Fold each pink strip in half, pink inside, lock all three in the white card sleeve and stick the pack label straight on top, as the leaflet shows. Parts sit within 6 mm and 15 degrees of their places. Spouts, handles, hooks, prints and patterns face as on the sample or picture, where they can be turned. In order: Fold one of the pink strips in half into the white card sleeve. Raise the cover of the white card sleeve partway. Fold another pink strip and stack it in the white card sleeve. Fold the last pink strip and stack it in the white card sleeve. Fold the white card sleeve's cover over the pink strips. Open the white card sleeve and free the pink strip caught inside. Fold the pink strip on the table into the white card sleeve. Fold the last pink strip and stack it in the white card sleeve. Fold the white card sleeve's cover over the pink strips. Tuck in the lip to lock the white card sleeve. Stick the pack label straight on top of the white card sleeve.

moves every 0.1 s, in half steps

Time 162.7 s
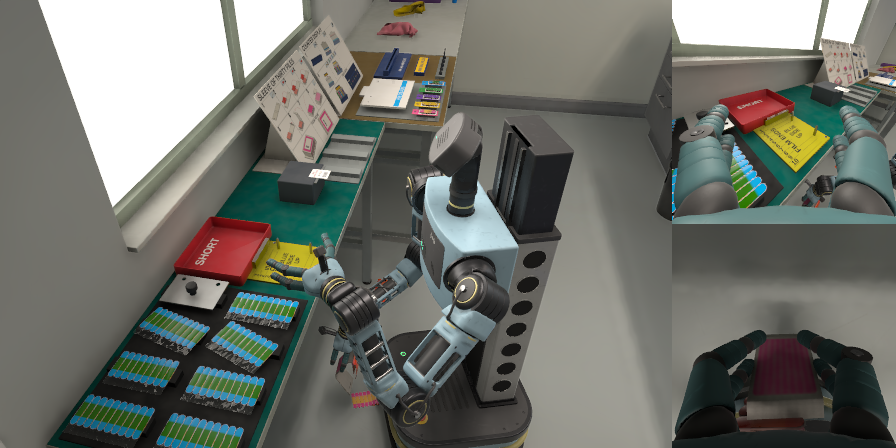C537 R491855534480598505521500598031t519474630i519521629m481541631r481458631e562772568 L474681463450512585585493551112t519566631i519434631m481434631r481566631e527746419

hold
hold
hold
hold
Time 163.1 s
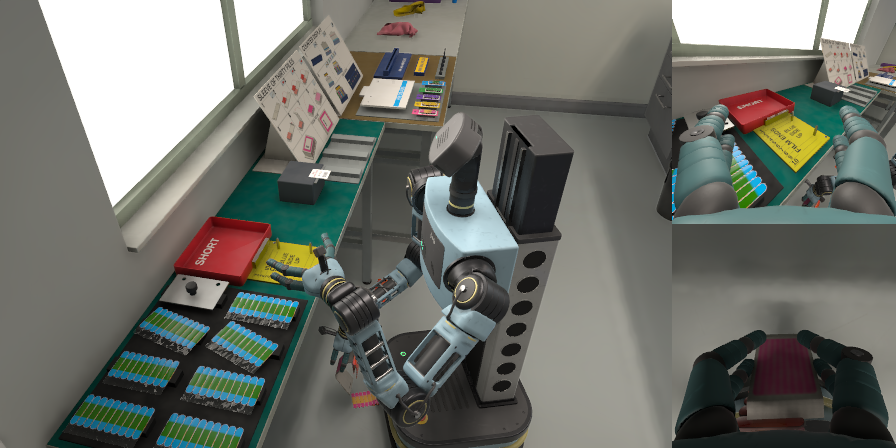C537 R491855534480598505521500598031t519474630i519521629m481541631r481458631e562772568 L474681463450512585585493551112t519566631i519434631m481434631r481566631e527746419

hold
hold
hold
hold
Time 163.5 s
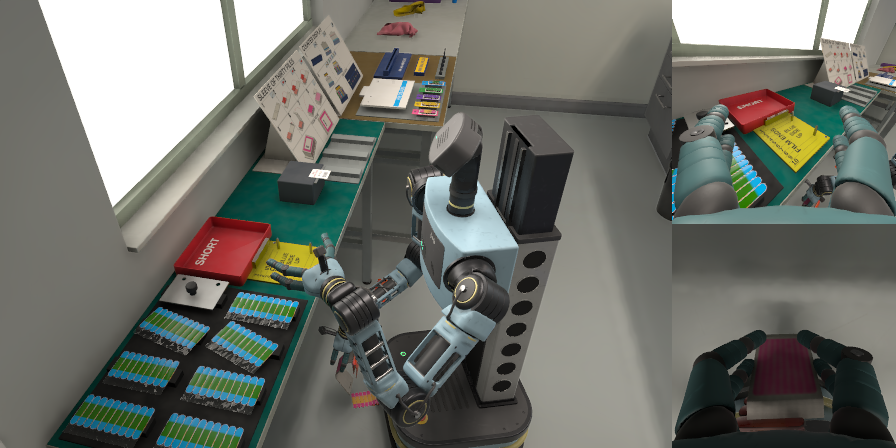C537 R491855534480598505521500598031t519474630i519521629m481541631r481458631e562772568 L474681463450512585585493551112t519566631i519434631m481434631r481566631e527746419

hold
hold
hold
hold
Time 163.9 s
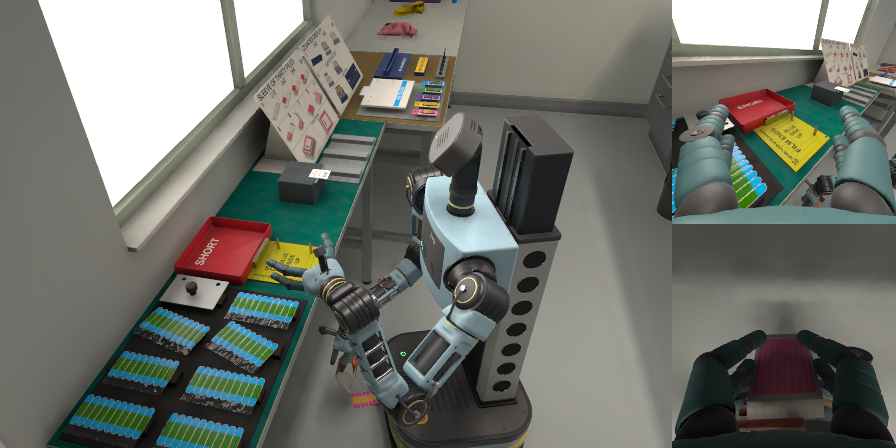C537 R491855534480598505521500598031t519474630i519521629m481541631r481458631e562772568 L474681463450512585585493551112t519566631i519434631m481434631r481566631e527746419

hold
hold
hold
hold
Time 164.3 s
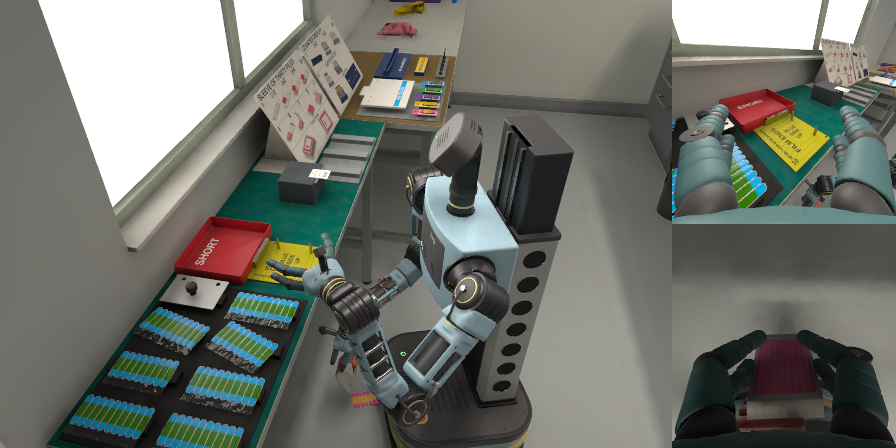C537 R491855534480598505521500598031t519474630i519521629m481541631r481458631e562772568 L474681463450512585585493551112t519566631i519434631m481434631r481566631e527746419

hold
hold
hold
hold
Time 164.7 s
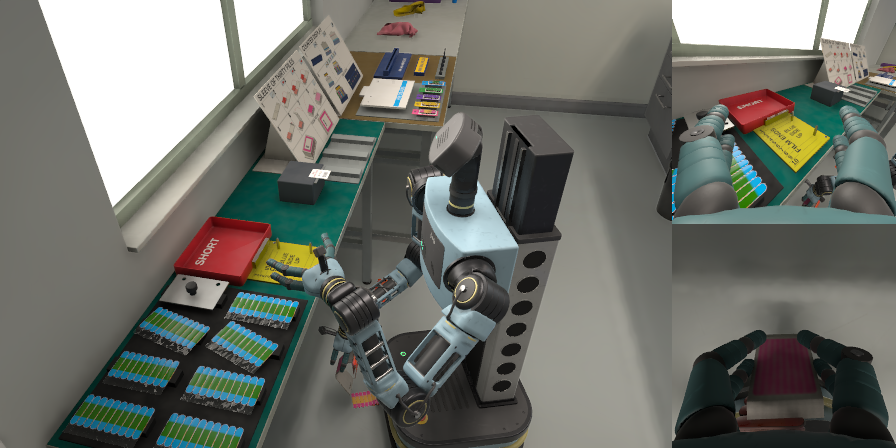C537 R491855534480598505521500598031t519474630i519521629m481541631r481458631e562772568 L474681463450512585585493551112t519566631i519434631m481434631r481566631e527746419

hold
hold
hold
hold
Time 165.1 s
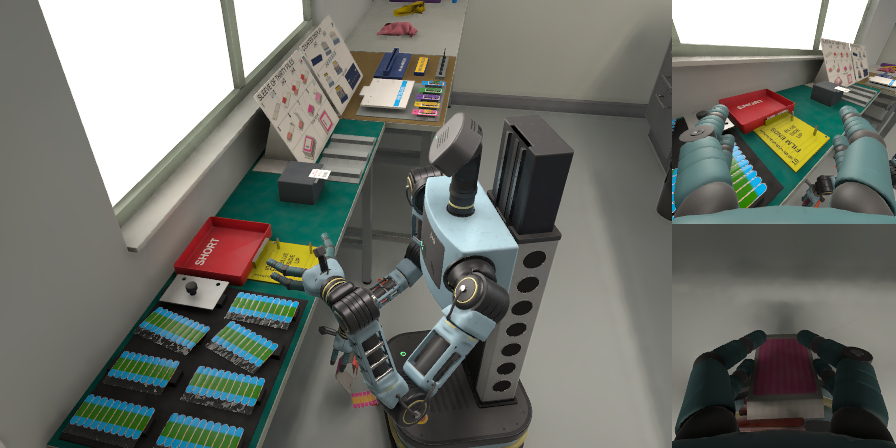C537 R491855534480598505521500598031t519474630i519521629m481541631r481458631e562772568 L474681463450512585585493551112t519566631i519434631m481434631r481566631e527746419

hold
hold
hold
B497501501
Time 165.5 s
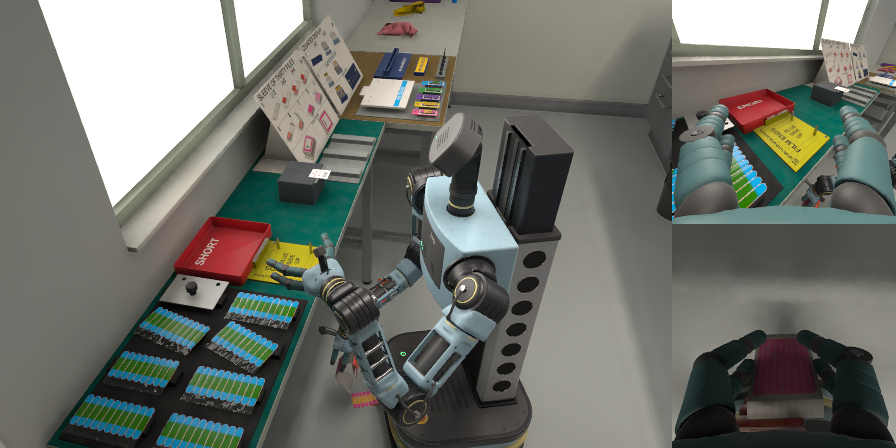C537 R491855534480598505521500598031t519474630i519521629m481541631r481458631e562772568 L474681463450512585585493551112t519566631i519434631m481434631r481566631e527746419

B488505503
B477511505
B472514506
B477511505
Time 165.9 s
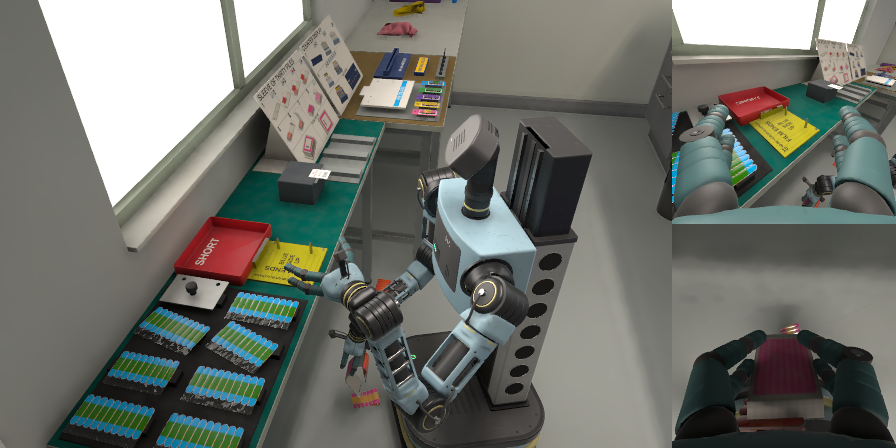C537 R500855529479598504520500598031t519474630i519521629m481541631r481458631e570772565 L486680458448512585585493553112t519566631i519434631m481434631r481566631e537746415

hold
B499501502
B502502504
B501504507
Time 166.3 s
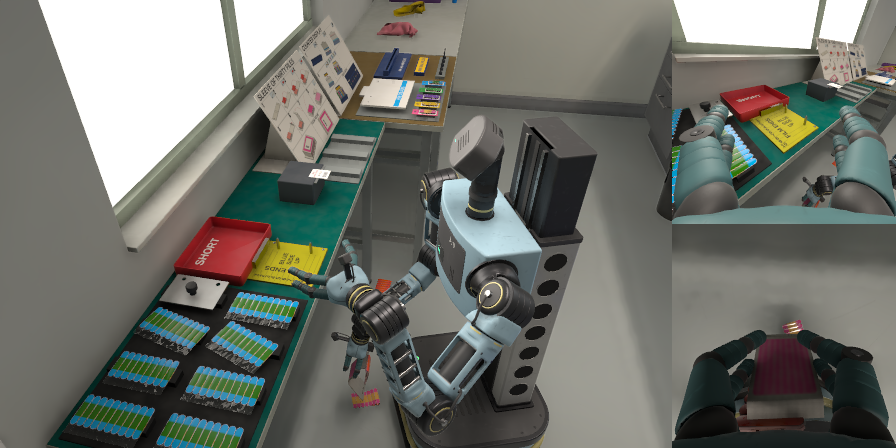C537 R501855528480598504519500598031t519474630i519521629m481541631r481458631e572772564 L486681456448512584584493554112t519566631i519434631m481434631r481566631e541746413

B500506510
B500507512
B500508514
B500509515
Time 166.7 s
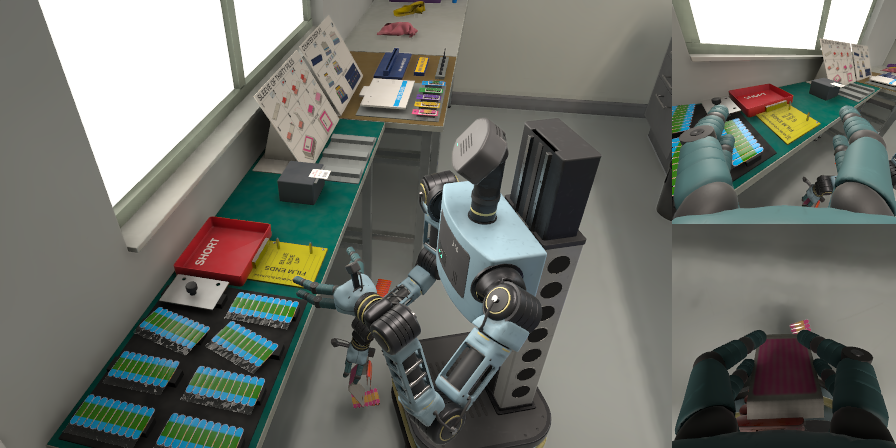C537 R501855521479598503515500599031t519474630i519521629m481541631r481458631e570772560 L489681449444512582582493557112t519566631i519434631m481434631r481566631e544746409

B500510516
B500510517
B500510517
B500509516
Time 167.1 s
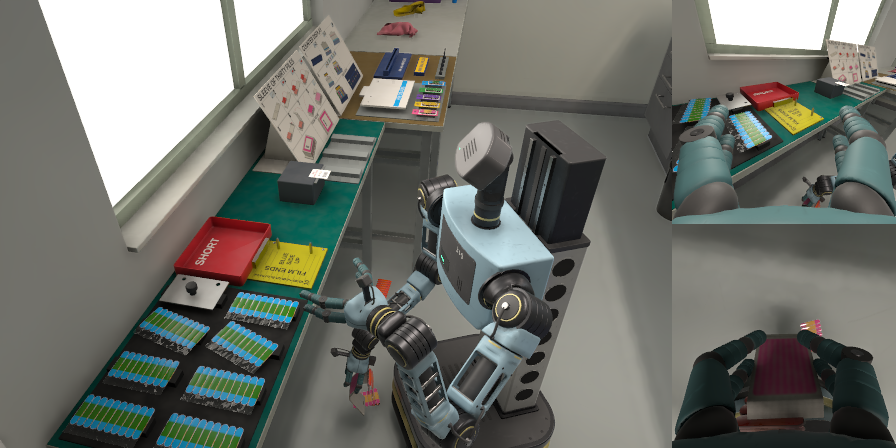C537 R501855512479598502510500600031t519474630i519521629m481541631r481458631e568772555 L493681439440512579579493561112t519566631i519434631m481434631r481566631e550746402

B500509515
B500508514
B500507512
B500506510
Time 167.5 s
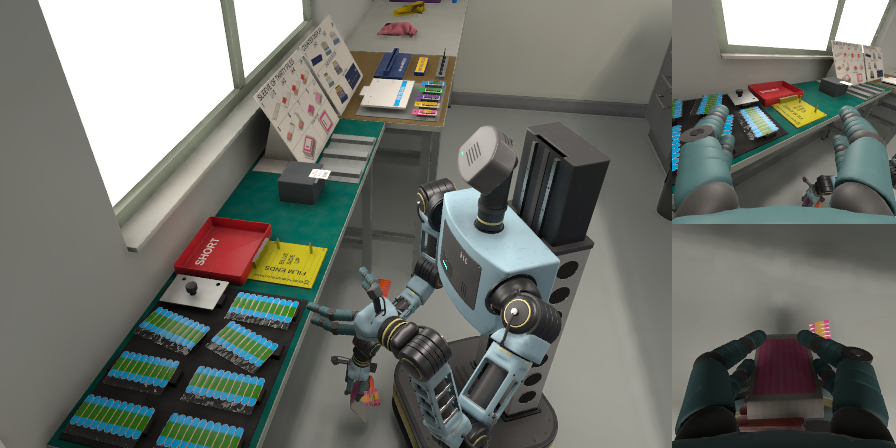C537 R501855506479598502506500600031t519474630i519521629m481541631r481458631e567772550 L495681433437512577577493564112t519566631i519434631m481434631r481566631e554746397

B500504507
B500503505
hold
B500506510
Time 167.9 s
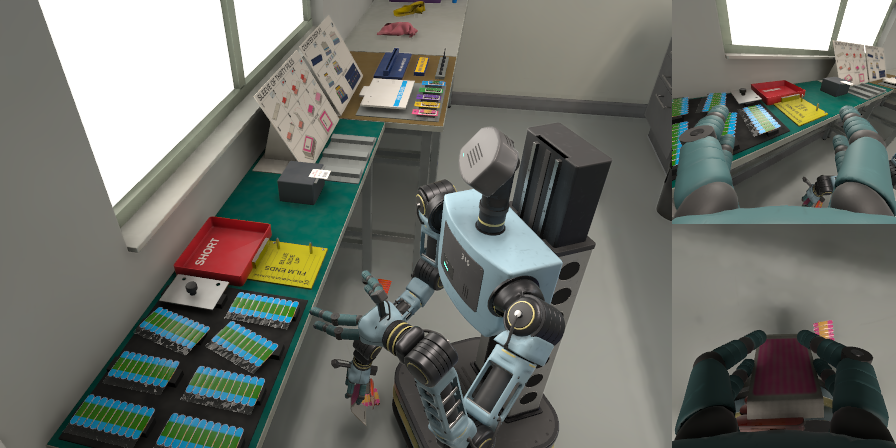C537 R501855503479598501505500600031t519474630i519521629m481541631r481458631e566772548 L497681430436512576576493565112t519566631i519434631m481434631r481566631e556746395

B500515526
B500526543
B500531552
L504500495 B500530550
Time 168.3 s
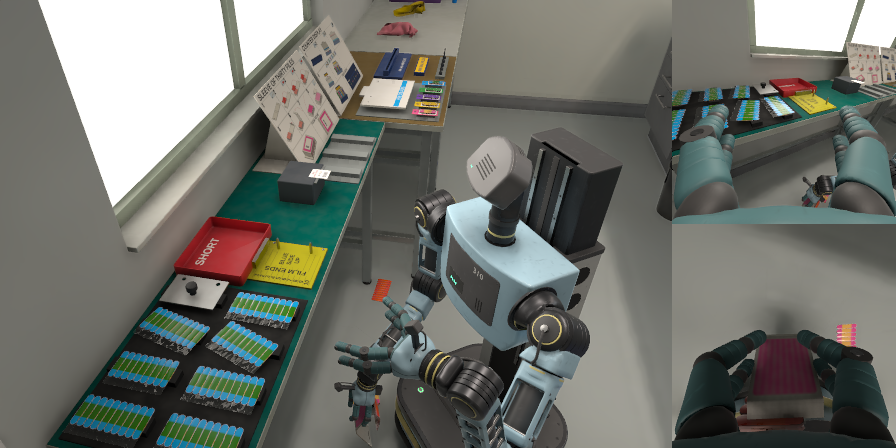C537 R504855483479598499494500600031t519474630i519521629m481541631r481458631e563772536 L507681410428512568568493573112t519566631i519434631m481434631r481566631e570746382

B500523539
B500512521
hold
hold
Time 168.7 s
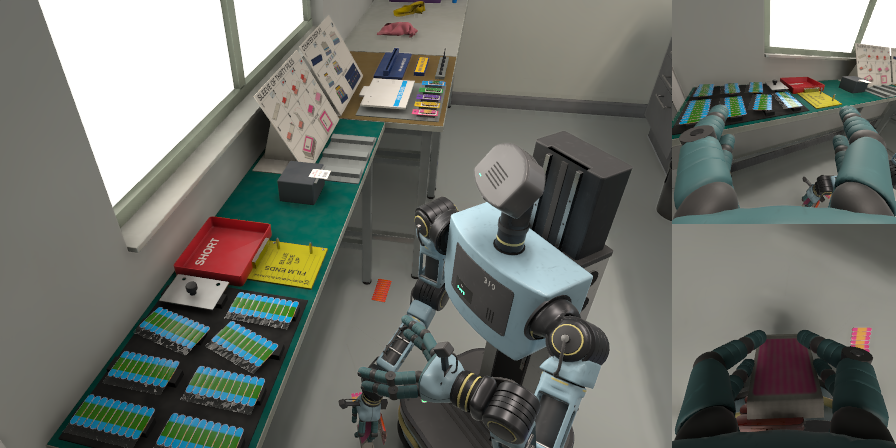C537 R506855470479598497486500599031t519474630i519521629m481541631r481458631e562772527 L515681398423512563563493578112t519566631i519434631m481434631r481566631e581746374

hold
hold
hold
hold
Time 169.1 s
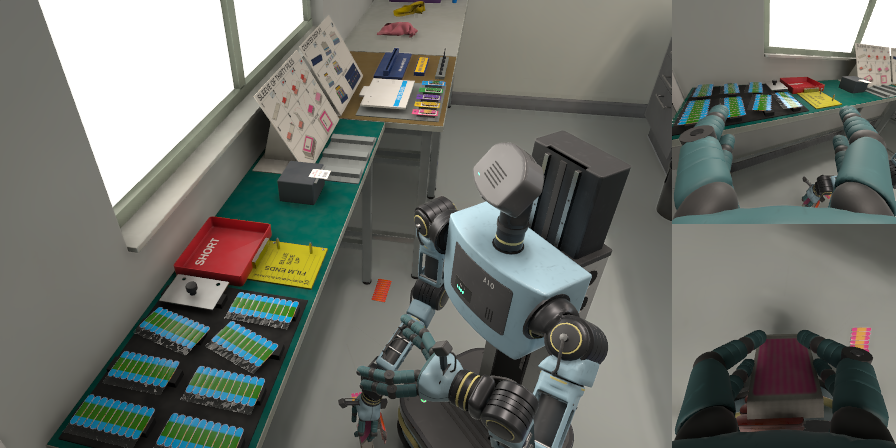C537 R506855470479598497486500599031t519474630i519521629m481541631r481458631e562772527 L515681398423512563563493578112t519566631i519434631m481434631r481566631e580746375

hold
hold
hold
R500494500 L501494502
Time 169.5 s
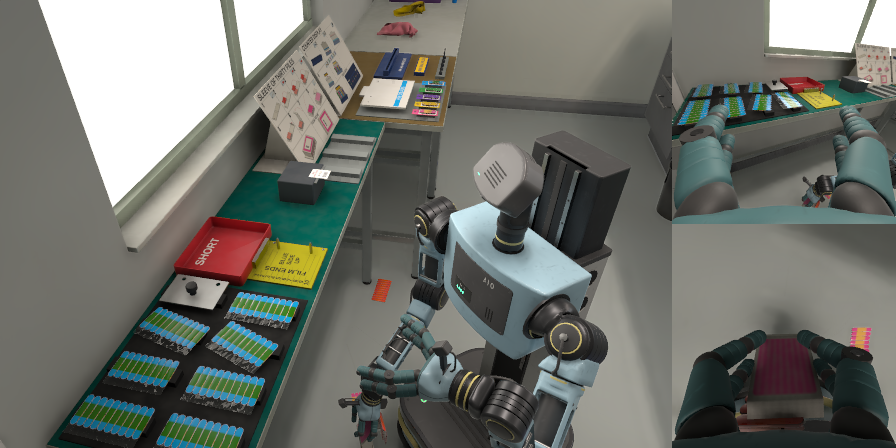C537 R506855470479598497486500599031t519474630i519521629m481541631r481458631e562772527 L515681398423512563563493578112t519566631i519434631m481434631r481566631e580746375

R500488500e500488500 L501488502e500488500
R500480500e498478499 L501478502e500480500
R501472502e498468499 L502470501e501470502
R501464502e498462499 L502462501e501464502
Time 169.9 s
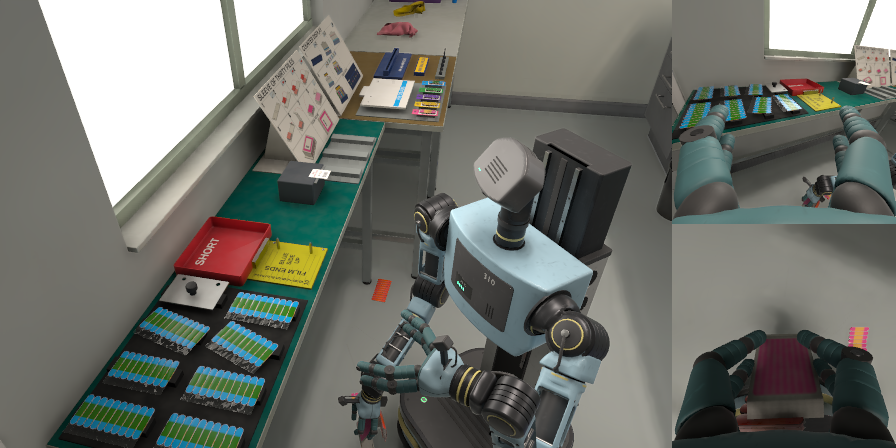C537 R506851470479598497486500599031t519474630i519521629m481541631r481458631e562769527 L515677398423512563563493578112t519566631i519434631m481434631r481566631e580743374

R500454500e500454500 L501456502e500456500
R500446500e500450500 L501448502e500450500
R500440500e502448501 L501440502e497442497
R500436500e504446501 L501434502e495438494
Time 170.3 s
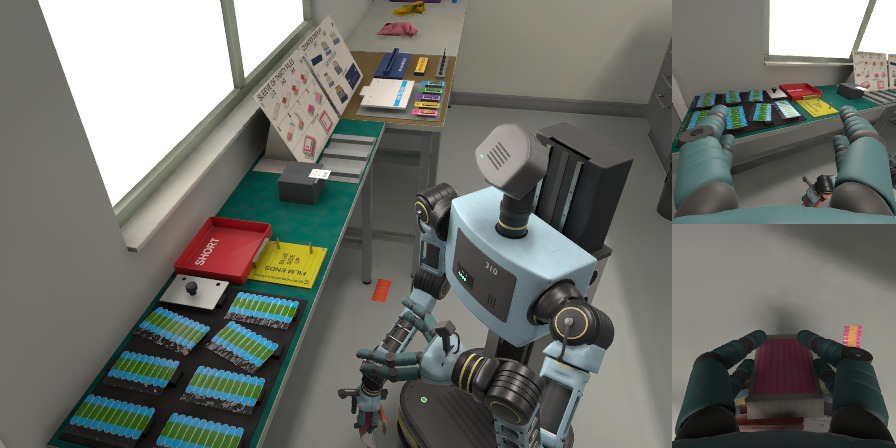C537 R506844470479598497486500599031t519474630i519521629m481541631r481458631e562761527 L515670398423512563563493578112t519566631i519434631m481434631r481566631e580735374

R500438500e502446501 L501436502e497440497
R502440501e500446500 L501440502e499442498
R501444502e500446500 L502444501e500446500
R501446502e500446500 L502446501e500446500
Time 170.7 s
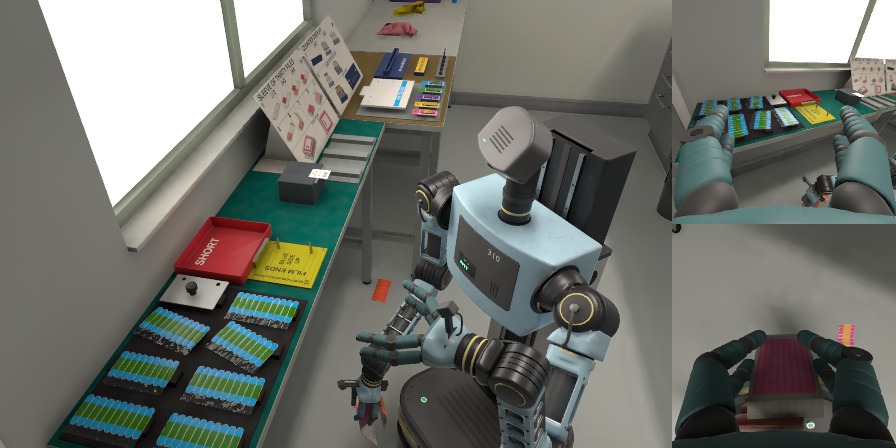C537 R506832470479598497486500599031t519474630i519521629m481541631r481458631e562752528 L515658398423512563563493578112t519566631i519434631m481434631r481566631e580725374

R499446502e498446499 L501446502e500446500
R500446500e498446499 L501444502e500446500
R500448500e498446499 L501446502e500448500
R502446501e500446500 L501444502e500446500
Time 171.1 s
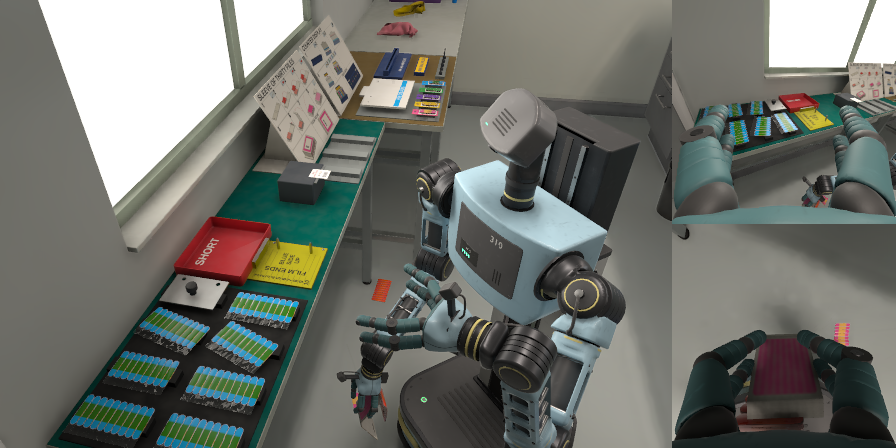C537 R506824470479598497486500599031t519474630i519521629m481541631r481458631e562743528 L515649398423512563563493578112t519566631i519434631m481434631r481566631e580716374

R502446501e501446498 L501446502e499448502
R502444501e500446500 L501444502e500446500
R500446500e498446499 L501446502e500446500
R499446502e498446499 L501446502e500448500
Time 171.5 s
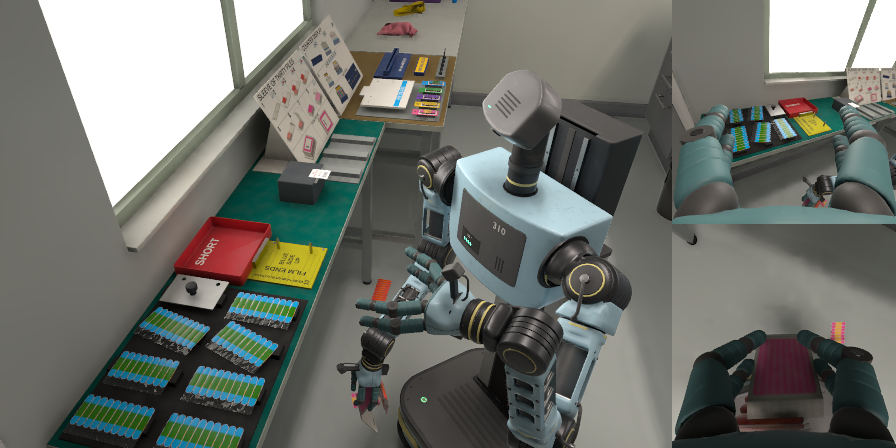C537 R506814470479598497486500599031t519474630i519521629m481541631r481458631e562734528 L515640398423512563563493578112t519566631i519434631m481434631r481566631e580707374

R499444502e500446500 L501444502e500446500
R499444502e500446500 L501444502e500446500
R502446501e499446498 L501446502e500446500
R502448501e499446498 L501448502e499448502
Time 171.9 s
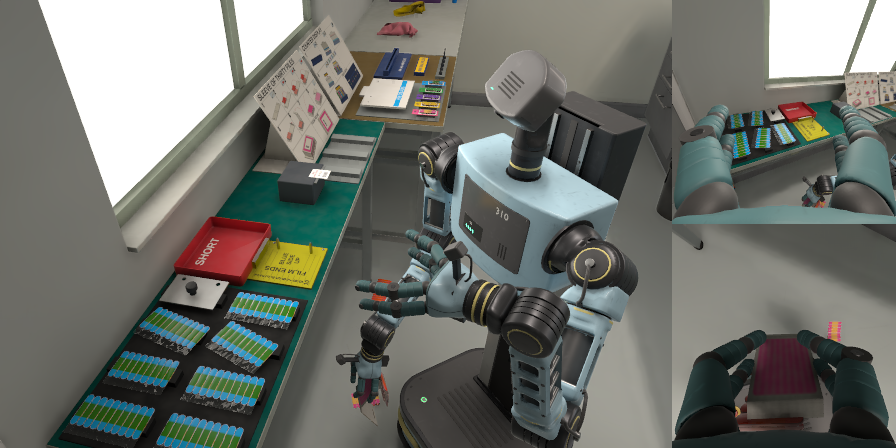C537 R506805470479598497486500599031t519474630i519521629m481541631r481458631e562725528 L515631398423512563563493578112t519566631i519434631m481434631r481566631e580698374

R500444500e500446500 L502444501e500446500
R500444500e498446499 L502444501e498446499
R499446502e498446499 L501444502e500446500
R501448502e499446498 L501448502e501448502
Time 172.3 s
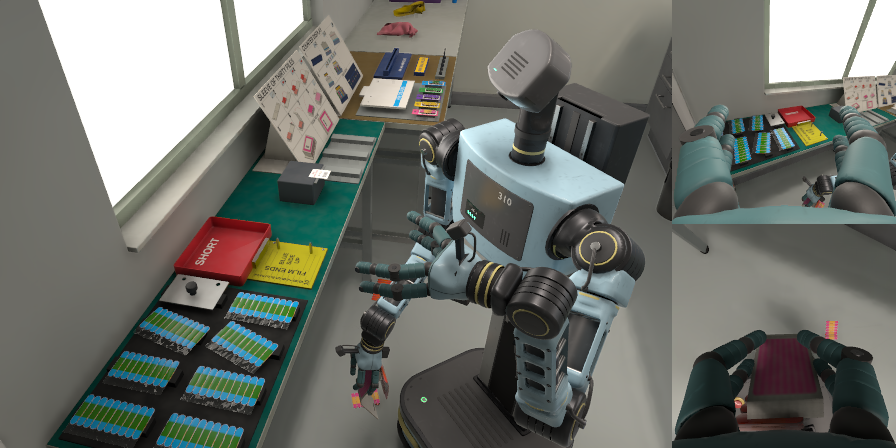C537 R506796470479598497486500599031t519474630i519521629m481541631r481458631e562716528 L515622398423512563563493578112t519566631i519434631m481434631r481566631e580689374

R501446502e501446498 L501446502e500446500
R502446501e499446498 L501446502e500446500
R500444500e498446499 L501444502e500444500
R500444500e498446499 L501442502e500444500
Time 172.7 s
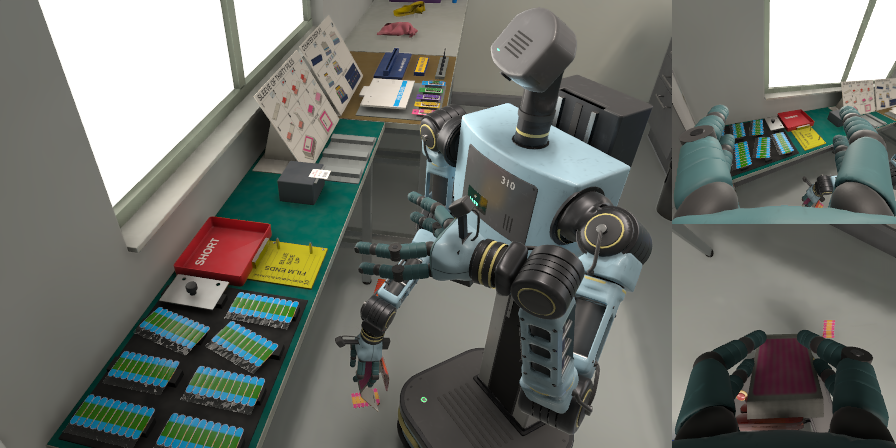C537 R506787470479598497486500599031t519474630i519521629m481541631r481458631e562707528 L515613398423512563563493578112t519566631i519434631m481434631r481566631e580680374

R500444500e498446499 L501442502e498444499
R502448501e498446499 L501446502e500448500
R501446502e500446500 L501446502e500446500
R501446502e500446500 L501446502e500448500
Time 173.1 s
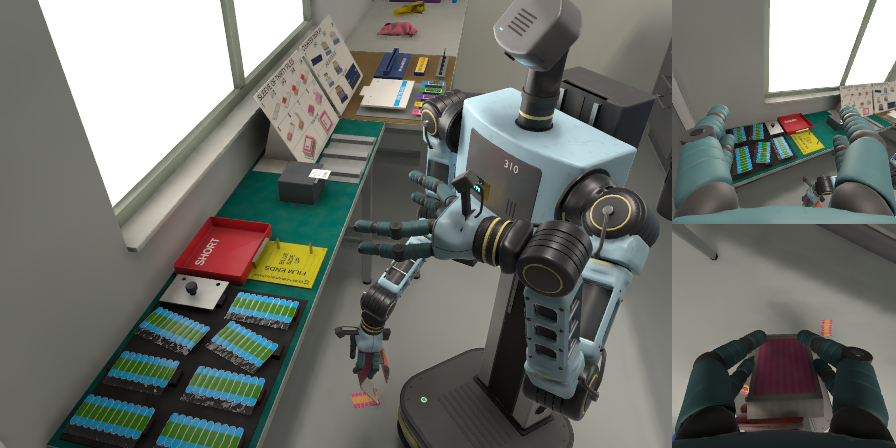C537 R506778470479598497486500599031t519474630i519521629m481541631r481458631e562698528 L515604398423512563563493578112t519566631i519434631m481434631r481566631e580670374

R499444502e500446500 L501444502e500446500
R500444500e499446498 L501444502e500446500
R500446500e499446498 L501446502e499446502
R502446501e499446498 L501446502e499448502
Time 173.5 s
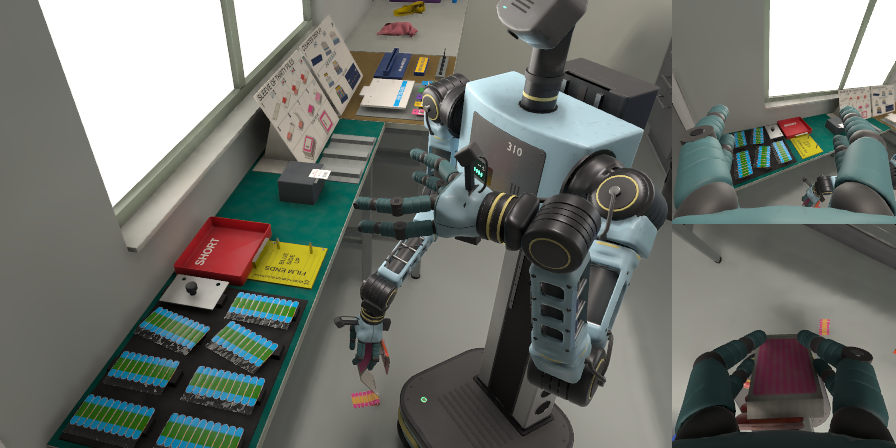C537 R506770470479598497486500599031t519474630i519521629m481541631r481458631e562689527 L515596398423512563563493578112t519566631i519434631m481434631r481566631e580661374

R501446502e498446499 L501446502e500448500
R501446502e500446500 L503444503e500446500
R501448502e498446499 L503446503e502448501
R500452500e497446497 L501452502e503452503
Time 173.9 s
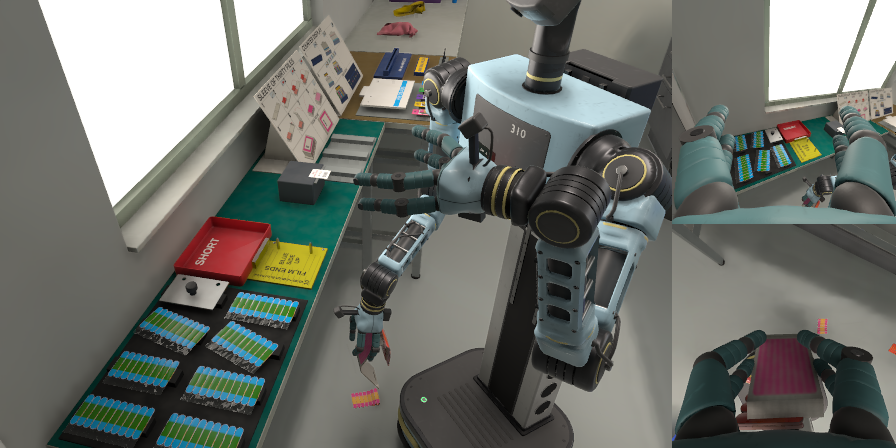C537 R506760470479598497486500599031t519474630i519521629m481541631r481458631e562680528 L515586398423512563563493578112t519566631i519434631m481434631r481566631e580652374

R500460500e495448494 L501460502e505460506
R500468500e495460496 L501468502e503468505
R501478502e499474498 L501478502e501478502
R501486502e498486499 L501486502
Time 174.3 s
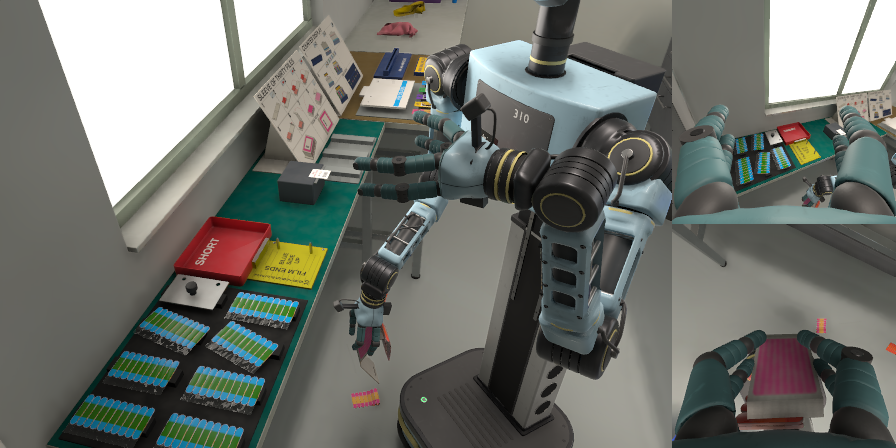C537 R506756470479598497486500599031t519474630i519521629m481541631r481458631e562673527 L515581398423512563563493578112t519566631i519434631m481434631r481566631e581647375

hold
hold
hold
hold
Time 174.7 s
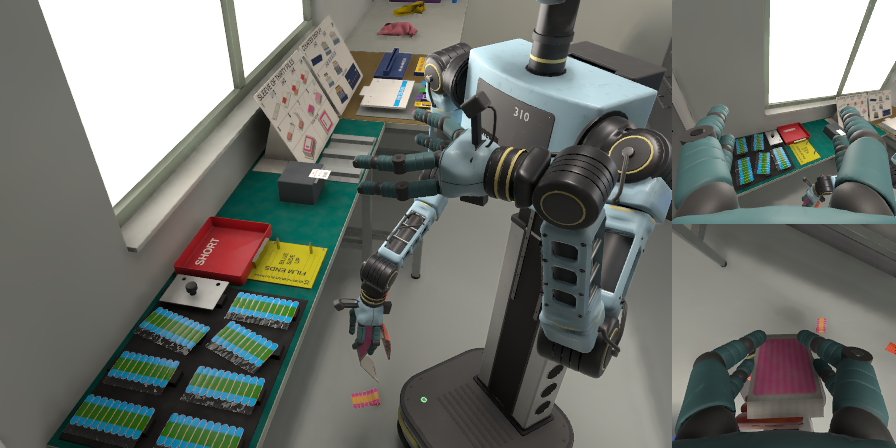C537 R506755470479598497486500599031t519474630i519521629m481541631r481458631e562672527 L515581398423512563563493578112t519566631i519434631m481434631r481566631e581646375

hold
hold
hold
hold
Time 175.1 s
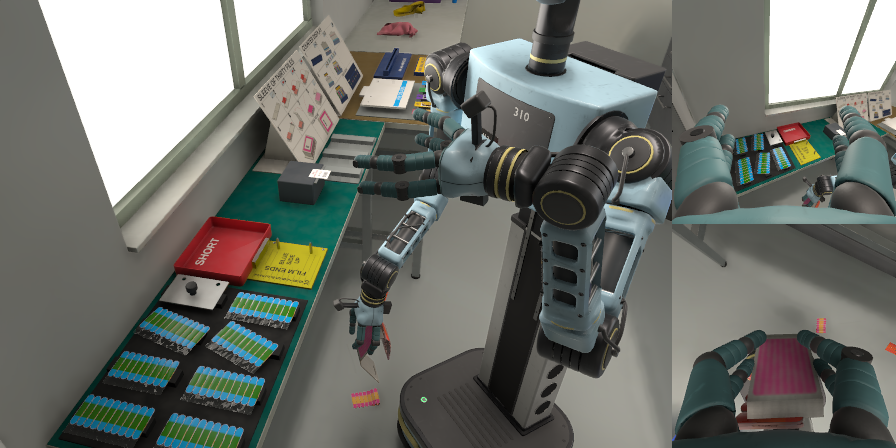C537 R506755470479598497486500599031t519474630i519521629m481541631r481458631e562672527 L515581398423512563563493578112t519566631i519434631m481434631r481566631e581646375

hold
hold
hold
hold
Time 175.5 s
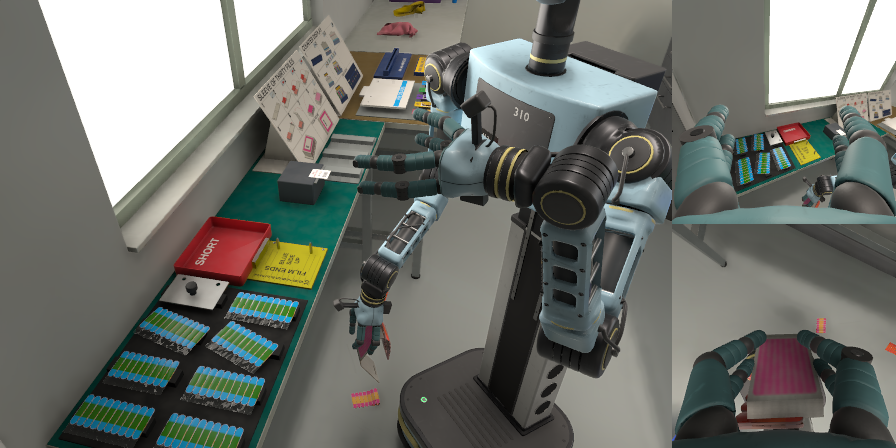C537 R506755470479598497486500599031t519474630i519521629m481541631r481458631e562672527 L515581398423512563563493578112t519566631i519434631m481434631r481566631e581646375

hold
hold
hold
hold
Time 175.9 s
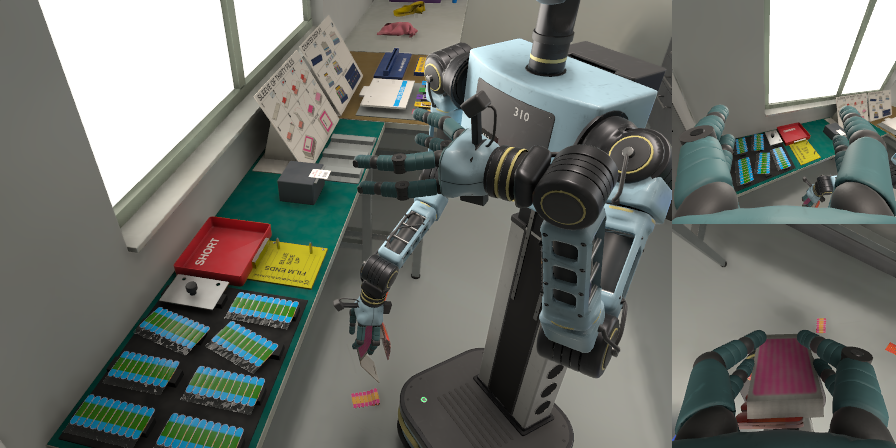C537 R506755470479598497486500599031t519474630i519521629m481541631r481458631e562672527 L515581398423512563563493578112t519566631i519434631m481434631r481566631e581646375

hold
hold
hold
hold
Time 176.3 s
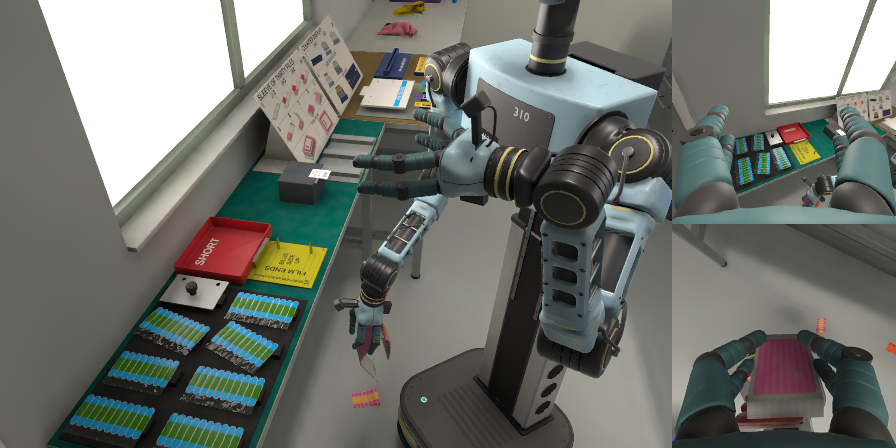C537 R506755470479598497486500599031t519474630i519521629m481541631r481458631e562672527 L515581398423512563563493578112t519566631i519434631m481434631r481566631e581646375

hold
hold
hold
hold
